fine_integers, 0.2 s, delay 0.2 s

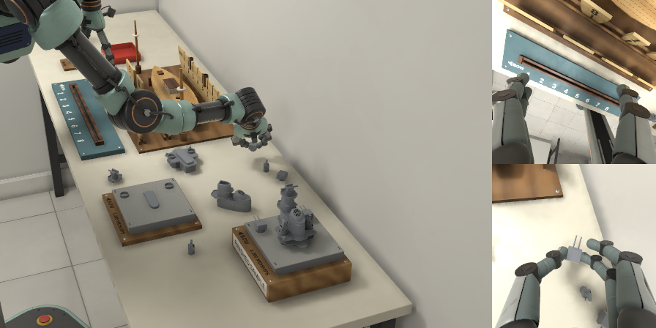R 637 -296 55, 49 38 -79, 79 -58 21, 21, tips 0 -17 146, 12 27 147, -12 15 148. L 529 257 181, 0 0 -100, 0 -100 0, 126, tips 0 75 145, 12 -74 147, -12 -74 147. Base. Camera -644 -1495 1041, 62 59 -52, 69 -72 1
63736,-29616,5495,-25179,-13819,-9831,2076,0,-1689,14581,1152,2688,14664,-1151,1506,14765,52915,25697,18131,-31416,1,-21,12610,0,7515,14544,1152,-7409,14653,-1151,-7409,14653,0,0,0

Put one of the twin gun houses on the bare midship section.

62546,-29444,5865,-25007,-14004,-9772,579,0,-500,14134,1151,2725,14672,-1151,-118,14082,52956,25684,18099,-31418,1,-4,12610,0,7516,14543,1152,-7410,14652,-1151,-7410,14652,-2,-4,3
